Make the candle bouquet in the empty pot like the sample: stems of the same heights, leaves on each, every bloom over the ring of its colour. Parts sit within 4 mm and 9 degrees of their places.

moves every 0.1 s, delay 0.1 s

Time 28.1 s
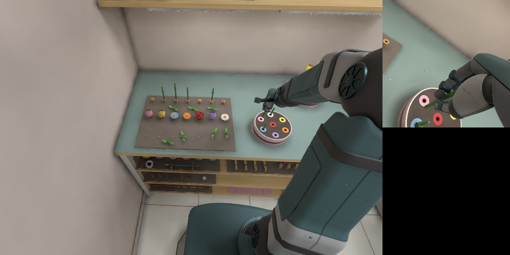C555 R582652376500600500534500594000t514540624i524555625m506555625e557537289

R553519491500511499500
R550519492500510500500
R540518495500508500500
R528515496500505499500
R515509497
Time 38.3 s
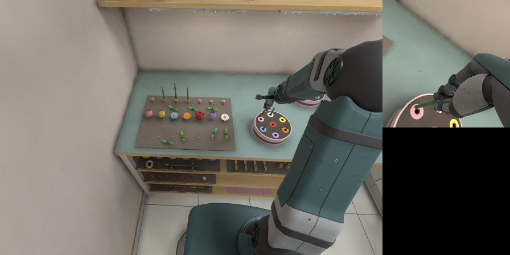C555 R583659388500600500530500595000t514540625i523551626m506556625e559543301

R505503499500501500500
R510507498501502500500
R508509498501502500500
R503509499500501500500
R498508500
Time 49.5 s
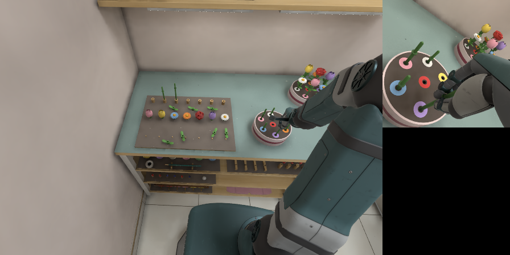C555 R595667365500600500545500589000t515541624i524554626m506555625e563541294

R498518499
R499511500
R500504500
hold
hold
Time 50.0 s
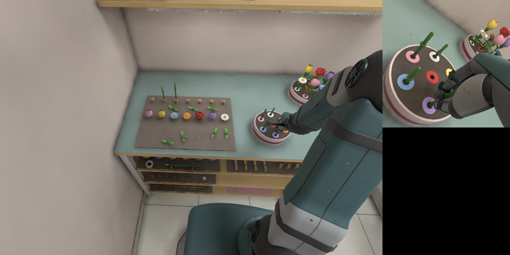C555 R595672365500600500545500589000t515541624i524554626m506555625e565543297

hold
Rt500499500i499501500m500501500
Rt500495500i500504500m500504500
Rt500493500i501507500m500506500
Rt500493500i500507500
hold
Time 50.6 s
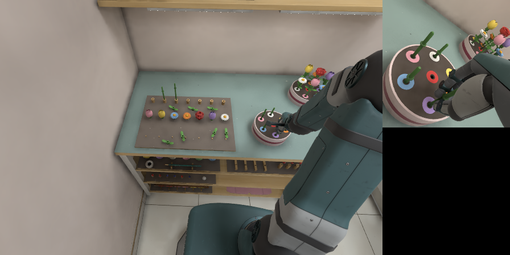C555 R595672365500600500545500589008t515536624i525558625m506559625e565543297

Ri499502500
hold
R500498500
R500488500
R500477500
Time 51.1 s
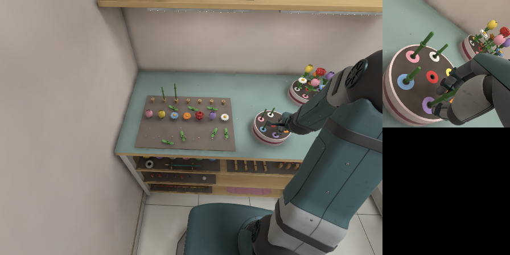C555 R595671365500600500545500589014t515533624i524561625m506561625e564542296

R499466500
R495462502499499500500
R483467508499496500500
R470476515500492500500t500498500i500501500m500502500
R459487520500490500500
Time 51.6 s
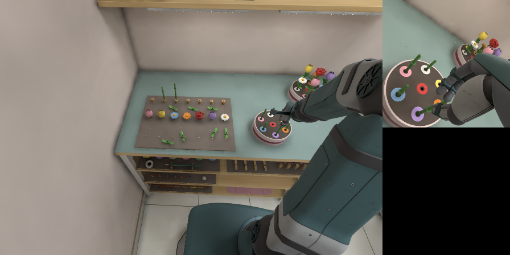C555 R590654367500600500541500591014t515533624i524561625m506561625e557535285

R453495523500488500500
R450499524500488500500
R449500524500488501500
R449500523500488501500
R449500524500488500500
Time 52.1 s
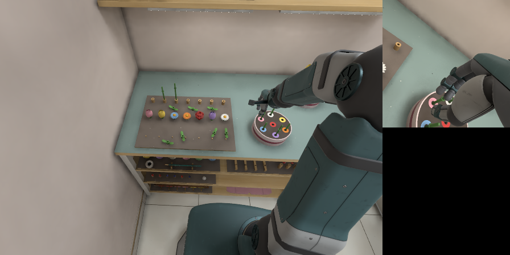C555 R566651379500600500520500598017t515531624i524562625m506563625e550536289

R449500524500488500500
R448499523501489501500
R448499523501490501500
R449500523500490501500
R449500523500490500500
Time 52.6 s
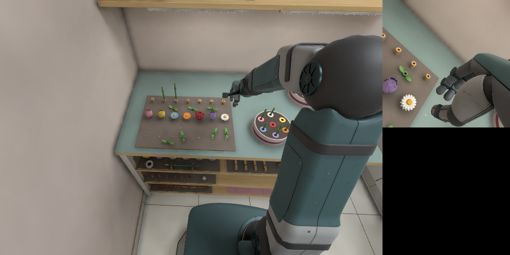C555 R539651392500600500499500600017t515531624i524562625m506563625e543540298

R449500523501490500500
R449499522501491500500
R450499523500492501500
R450499523500492501500
R450499522500492500500
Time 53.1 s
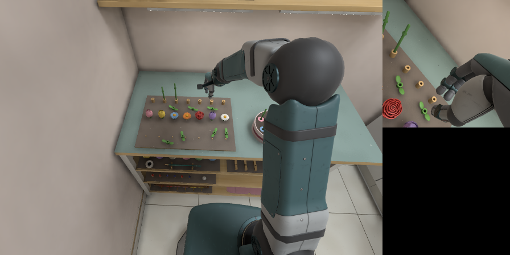C555 R513651404500600499482501598017t515531624i524562625m506563625e534547307

R450499522501492500500
R451499522501493501500
R451500523501494501500
R451500523500494501500
R451499522500494500500
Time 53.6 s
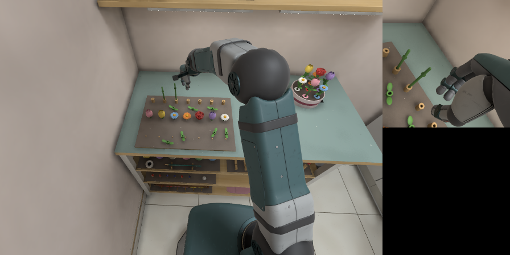C555 R487650417500600500469500595017t515531624i524562625m506563625e523559317

R451500522501494500500
R454506521501494500500
R460513518501495501500
R473519512
R487520506501499501500
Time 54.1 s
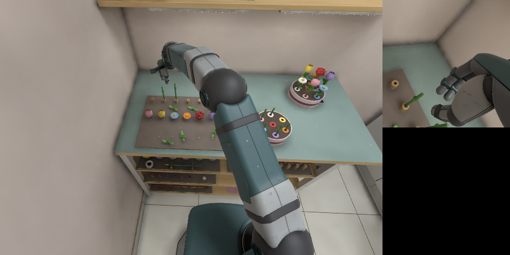C555 R464654428500600500459501591017t515531624i524562625m506563625e513578326

R495513502
hold
hold
hold
R500509499
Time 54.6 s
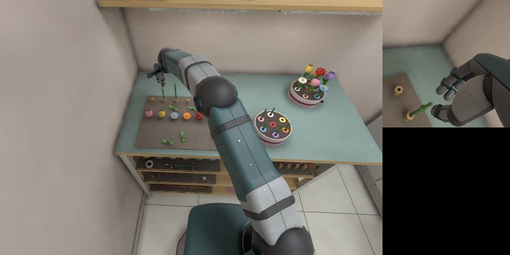C555 R461659429500600500459500591017t515531624i524562625m506563625e512580327

R499520499
R499527499
R500528500
R501526500
R501521500
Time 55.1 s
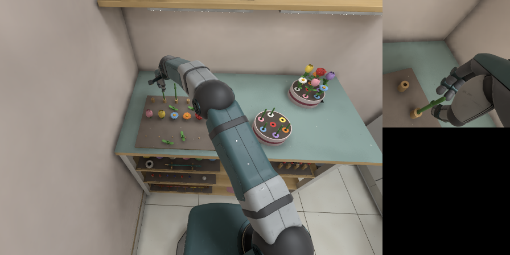C555 R461670428500600500459500591017t515531624i524562625m506563625e511586329

R500512499
R500503500
R500500500
Rt500505500i500495500m500496500
hold
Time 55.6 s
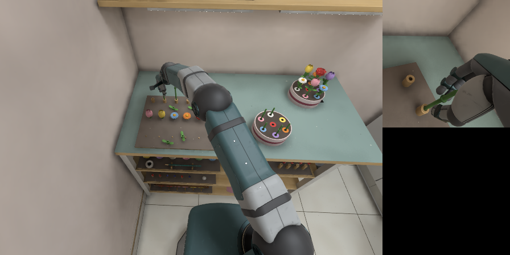C555 R461675428500600500459500591017t515531624i524562625m506563625e511588329

Ri500495500m500495500
Rt500504500i500494500m500495500
Rt500504500i500494500m500495500
Ri500494500m500495500
Rt500504500m500495500
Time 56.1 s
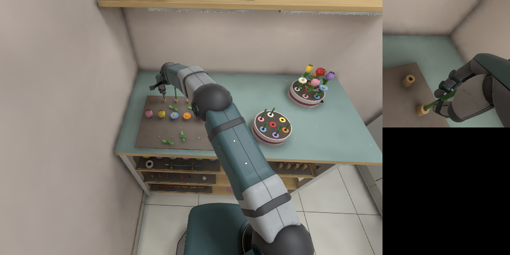C555 R461675428500600500459500591002t515537624i524554626m506555625e511588329

Rt500501500m501500500
R500498500t500502499i499498499m500501499
R500489500m500501499
R501478499
R502468498m500499500
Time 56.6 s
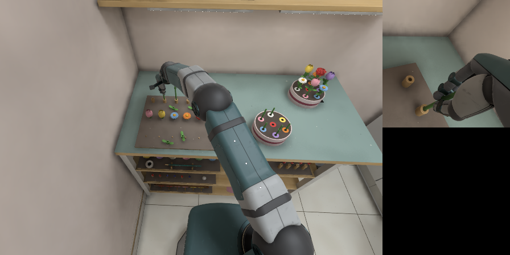C555 R461672428500600500459500591000t515538624i524552626m506555625e511585328

R504465495
R511469487
R520476476499501500500
R528482467499502500500
R533487463500502500500
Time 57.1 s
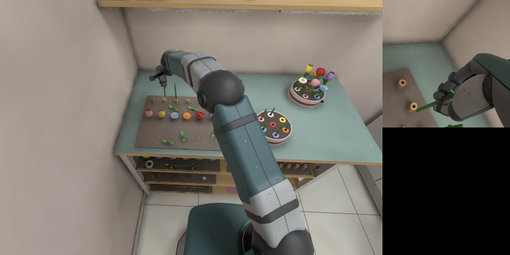C555 R467656421500600500460500592000t515538624i524552626m506554625e516566320

R536490462500503500500
R538491462499504500500
R540492464499504499500
R542492466499504499500
R544492468499506500500
